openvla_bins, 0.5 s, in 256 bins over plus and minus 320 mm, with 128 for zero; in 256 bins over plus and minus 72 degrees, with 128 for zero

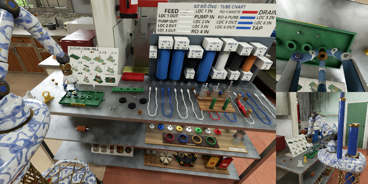R -449 2 997, 1 82 58, -90 -24 36, 22, tips 0 -18 146, 18 10 146, -16 9 146. Base. Camera 649, 0 -80 -59

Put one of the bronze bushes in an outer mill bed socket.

128 129 129 128 128 128 13 128 128 128 128 129 128 128 128 129 128 128 128
